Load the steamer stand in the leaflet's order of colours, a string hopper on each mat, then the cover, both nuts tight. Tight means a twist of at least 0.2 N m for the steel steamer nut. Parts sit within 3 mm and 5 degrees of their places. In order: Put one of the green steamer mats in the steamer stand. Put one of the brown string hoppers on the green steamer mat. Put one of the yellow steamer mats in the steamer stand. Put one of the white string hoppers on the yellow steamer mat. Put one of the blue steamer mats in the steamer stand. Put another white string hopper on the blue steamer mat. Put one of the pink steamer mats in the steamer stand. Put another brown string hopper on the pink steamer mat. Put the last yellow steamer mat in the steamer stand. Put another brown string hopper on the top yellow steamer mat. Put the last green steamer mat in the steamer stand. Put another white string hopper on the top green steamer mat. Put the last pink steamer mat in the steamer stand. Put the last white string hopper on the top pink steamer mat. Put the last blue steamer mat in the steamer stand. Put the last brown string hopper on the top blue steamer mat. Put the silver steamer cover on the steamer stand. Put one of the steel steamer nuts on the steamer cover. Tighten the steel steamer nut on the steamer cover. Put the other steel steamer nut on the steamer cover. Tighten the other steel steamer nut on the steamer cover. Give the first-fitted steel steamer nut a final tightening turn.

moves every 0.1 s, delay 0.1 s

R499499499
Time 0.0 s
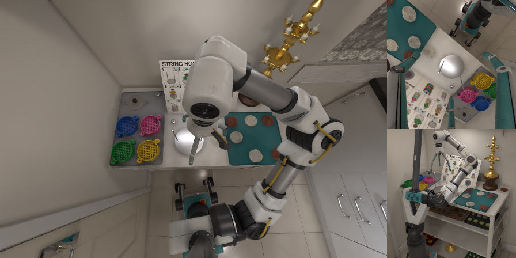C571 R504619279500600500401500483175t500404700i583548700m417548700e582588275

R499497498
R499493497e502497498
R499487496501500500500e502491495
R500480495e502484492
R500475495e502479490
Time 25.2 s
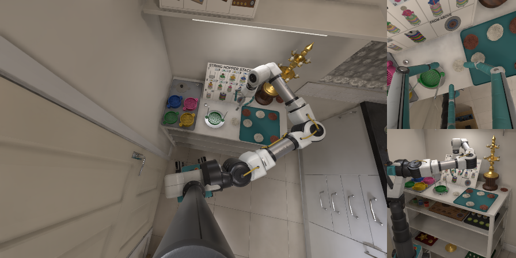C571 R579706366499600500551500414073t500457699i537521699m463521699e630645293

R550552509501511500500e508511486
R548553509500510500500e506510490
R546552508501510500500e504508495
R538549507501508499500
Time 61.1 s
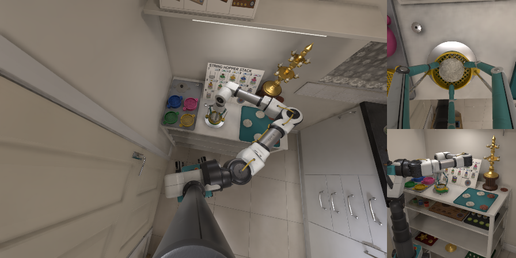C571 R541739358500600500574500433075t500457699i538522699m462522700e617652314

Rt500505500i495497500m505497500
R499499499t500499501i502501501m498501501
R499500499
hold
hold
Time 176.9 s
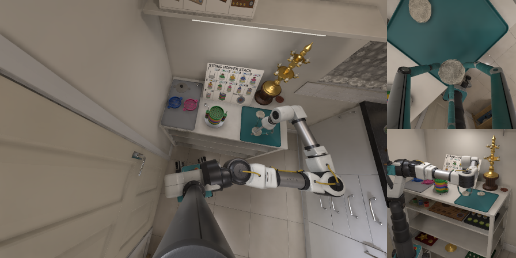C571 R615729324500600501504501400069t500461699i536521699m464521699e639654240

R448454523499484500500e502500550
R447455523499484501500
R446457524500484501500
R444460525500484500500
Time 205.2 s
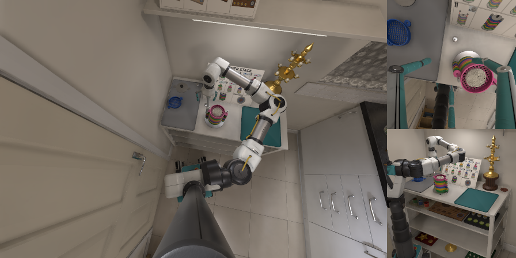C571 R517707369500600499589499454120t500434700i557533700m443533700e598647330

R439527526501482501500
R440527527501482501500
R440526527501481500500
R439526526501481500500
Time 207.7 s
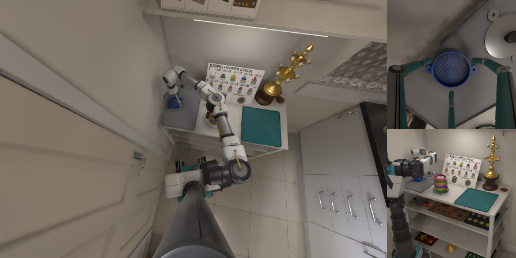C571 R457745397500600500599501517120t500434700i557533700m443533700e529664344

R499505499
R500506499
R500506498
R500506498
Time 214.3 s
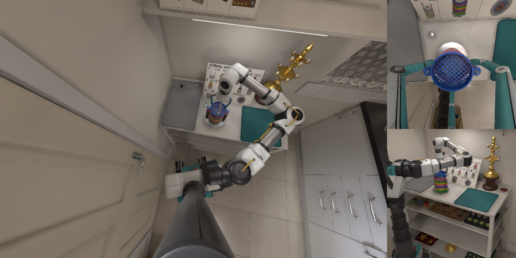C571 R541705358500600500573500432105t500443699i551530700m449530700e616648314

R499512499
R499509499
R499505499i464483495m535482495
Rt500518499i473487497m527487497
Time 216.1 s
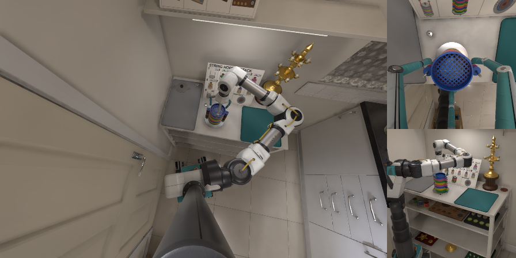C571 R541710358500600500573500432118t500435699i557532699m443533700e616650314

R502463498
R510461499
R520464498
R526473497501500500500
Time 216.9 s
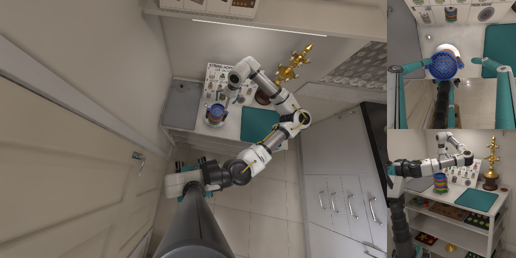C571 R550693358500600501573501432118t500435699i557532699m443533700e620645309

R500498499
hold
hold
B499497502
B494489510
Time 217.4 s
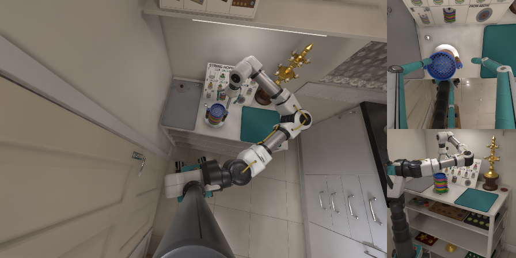C571 R551693358500600500573500432118t500435699i557532699m443533700e620645309

B489477521
B483466531
B479456539
B476448545
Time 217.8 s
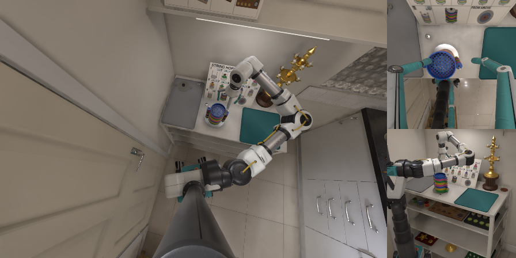C571 R554692358501600501573500432118t500435699i557532699m443533700e625645308

B474444549
B473444551
B474446550
B476450546
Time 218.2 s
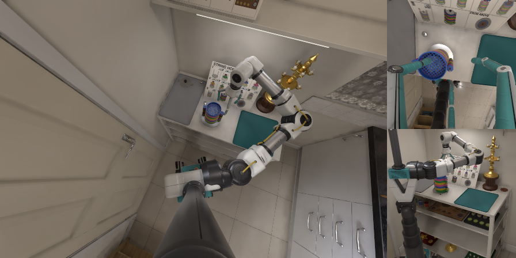C571 R552693358500600500573500432118t500435699i557532699m443533700e622645308

B479456540
B483465532
B488476523
B494488512
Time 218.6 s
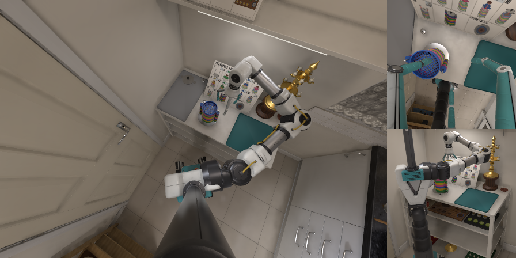C571 R550693358500600500573501432118t500435699i557532699m443533700e618645309

hold
hold
hold
hold
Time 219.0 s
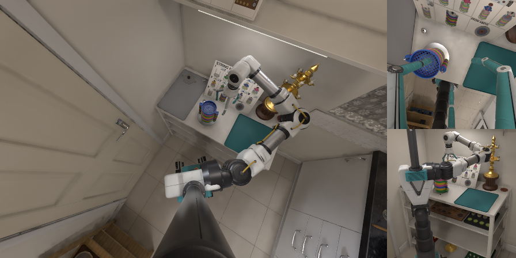C571 R548693357500600500574500432118t500435699i557532699m443533700e617645309

hold
R503500499
hold
hold
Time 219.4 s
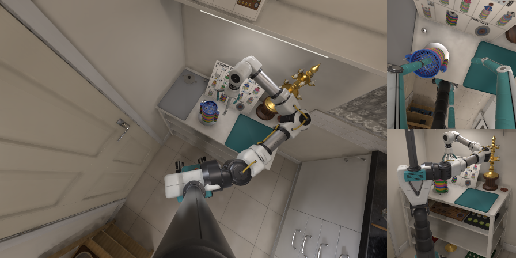C571 R551693357500600500574500432118t500435699i557532699m443533700e620645309

hold
R500499498t500502500i499500500
R506501495500501500500t500507500i494497500m505497500
R514504491500503500500t500512500i490494500m510494500
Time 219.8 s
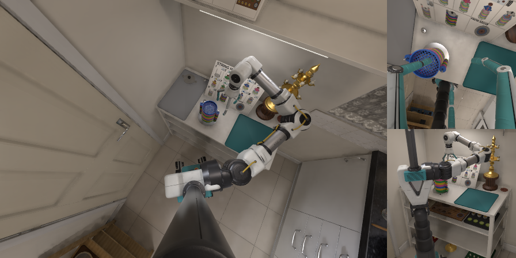C571 R551693357500600500573500432117t500436699i556532699m444533700e620645308

R527509484500505500500t500513500i489494500m510494500
R539513477500508500500t500506500i490494500m510494500
R549517472500510500500t500505500i495498500m504498500
R555519469500511500500t500504500i496498500m504498500
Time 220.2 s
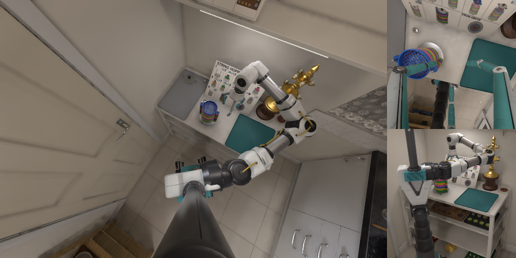C571 R560696352500600500569500428088t500449699i543525699m456525700e626647301

R558520468500511500500t500507500i493496500m507496500
R559520467500511500500t500501500i499499500m502499500
R559520467500511499500
R559520467500511499500m498501500
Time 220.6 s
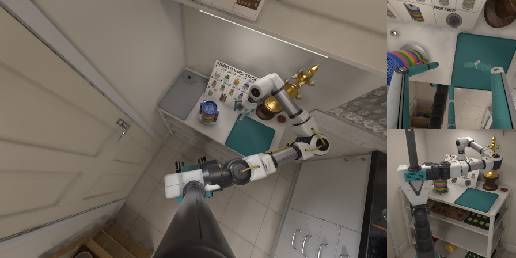C571 R579703343499600501560501420078t500454699i539522699m461523700e635650280

R560520469500511499500
R561520472500511500500e508504433
R562520475500511500500e503504441
R563520479500511500500e501505447
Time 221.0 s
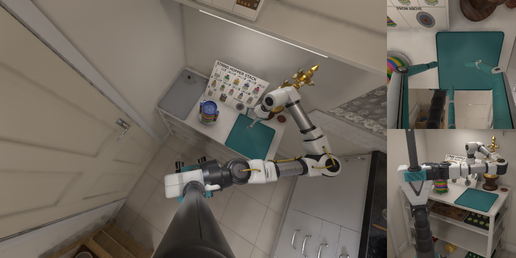C571 R599710334500600501549501413081t500453699i541523699m459523700e640651258

R565520484499511500500
R566519489500511499500
R567518494500510499500
R568517497500510499500e499502485
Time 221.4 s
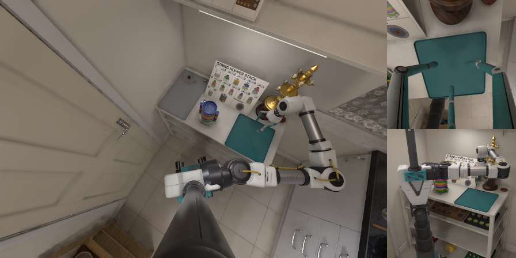C571 R620717330499600500538500408081t500453699i541523699m459523700e640652244

R568517500500510499500
R568517502500510499500
R568517502500509499500
R568517502501509499500e501503510
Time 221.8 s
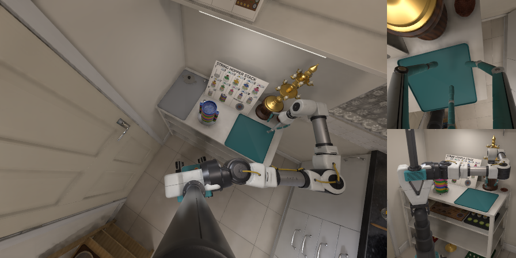C571 R642724330499600500528500404081t500453699i541523699m459523700e639653241

R567517502501509499500
R567517503501510499500
R566517506500510499500
R564517511500510499500
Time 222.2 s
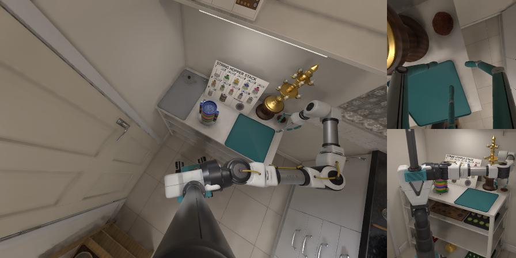C571 R664729331499600500517500401081t500453699i541523699m459523700e639652244

R555517523500508498500
R542516535501506498500
R524514549501504498500
R508513558
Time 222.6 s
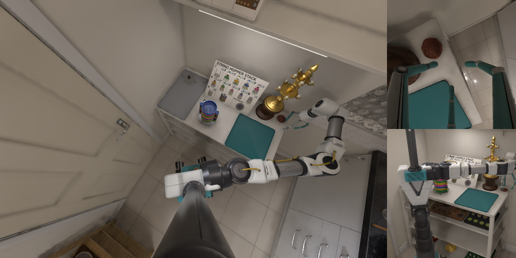C571 R682735339499600500508500400081t500453699i541523699m459523700e639652258

R497515556
R493518547
R494521530
R496521516
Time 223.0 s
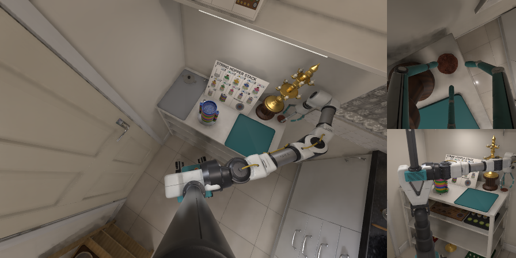C571 R682741356499600500507500400081t500453699i541523699m459523700e635654278

R497515506
hold
hold
hold
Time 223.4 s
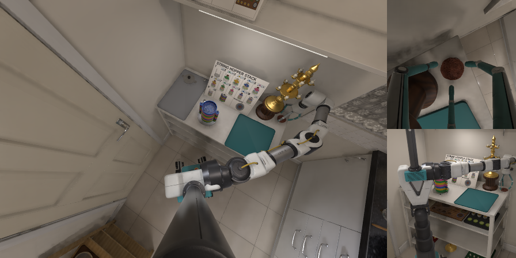C571 R682746359500600500507500400081t500453699i541523699m459523700e633656284

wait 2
R499500498
R500501497
R500503497
R500504497
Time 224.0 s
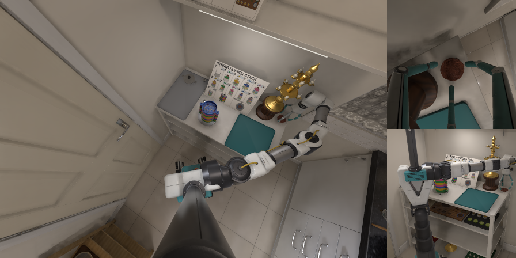C571 R682747359500600500507500400081t500453699i541523699m459523700e633657284

R499505497
R498505497
R497505498
R497504498
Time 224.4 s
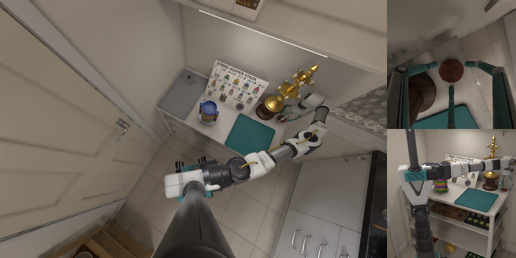C571 R683749359500600500507500400081t500453699i541523699m459523700e633657284

R498504498
R498504498
R498503498
hold
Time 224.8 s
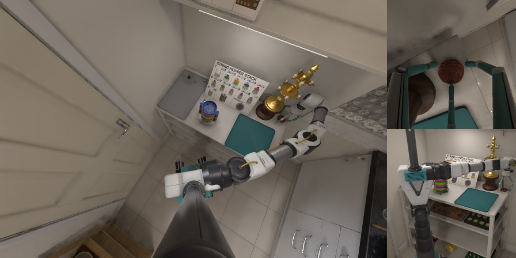C571 R683751359500600500507500400081t500453699i541523699m459523700e633658285

hold
Rt500503500i498499500m502499500
Rt500505500i496498500m504497500
hold
Rt500505500i496498500m504498500
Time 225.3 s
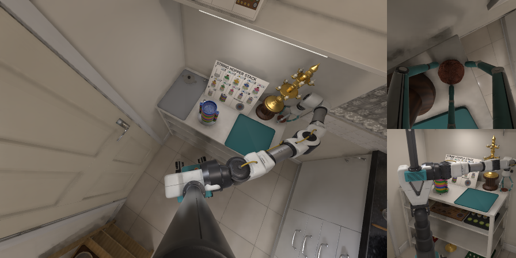C571 R683751359500600500507500400078t500456699i539523699m460523699e633658285

Ri496498500m504498500
Rt500503500i496497500m505497500
Rt500506499i491494499m510494499
hold
Rt500507499i490495498m510494498
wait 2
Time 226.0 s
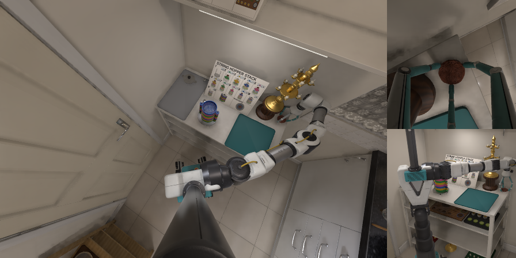C571 R683751359500600500507500400069t500461699i536520699m464521699e633658285

R499491496i491495499
R500483492
R500474482
R498469470
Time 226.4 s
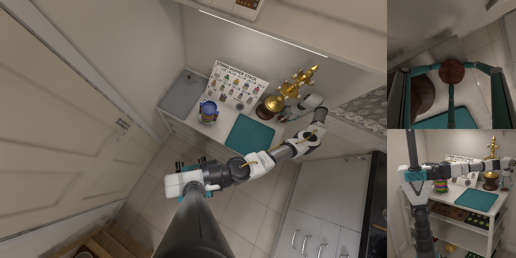C571 R683750358500600500507500400069t500461699i536520699m464521699e633657284

R492468456
R483469446e514491436
R473469442
R464469443499499501500e507498431
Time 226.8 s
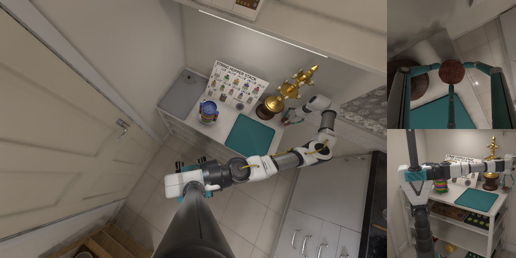C571 R682740347501600501507501400069t500461699i536520699m464521699e638653267

R455468450499498501500
R448468457499497501500
R442469466499497501500
R438468473499496501500
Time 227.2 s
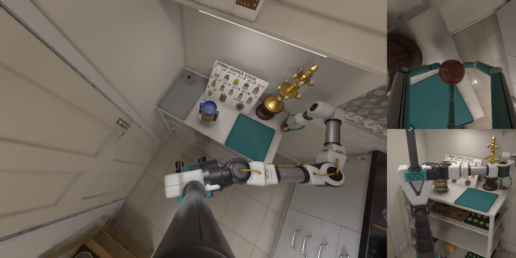C571 R669731331501600501509501400069t500461699i536520699m464521699e639652245

R435467479499496501500e496498473
R433468484499495501500e497499482
R432469488499495502500e498501488
R431470493499495502500e500501498
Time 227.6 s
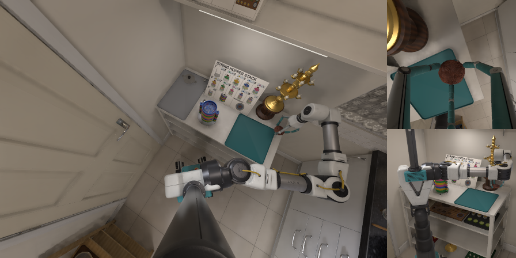C571 R649720323501600501513500401069t500461699i536520699m464521699e638650233

R430471498499494501500e501500508
R430472503499493501500e503500516
R430474509499493501500e504499527
R431475514500493501500e505501534
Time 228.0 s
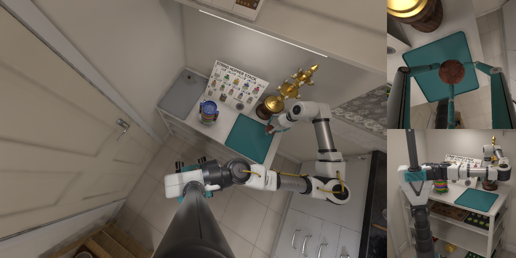C571 R628711322501600500519500402069t500461699i536520699m464521699e638650234

R432478518500493501500
R432479521500492501500
R432480524500492501500
R432480525499492501500
